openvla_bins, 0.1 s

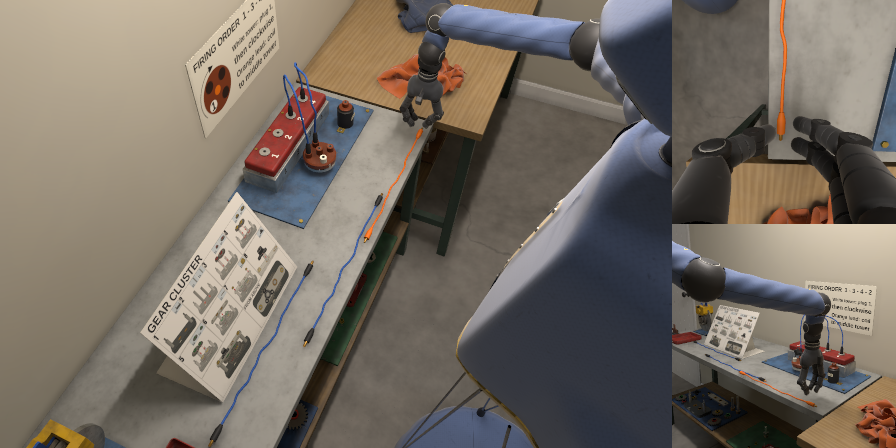R 273 -338 1857, -1 60 80, -90 -35 25, 21, tips 0 -22 177, 15 21 178, -15 21 178. Base. Camera 2148, -1 -60 -80

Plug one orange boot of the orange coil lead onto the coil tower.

128 128 128 128 128 128 34 128 128 128 128 128 128 128 128 128 128 128 128
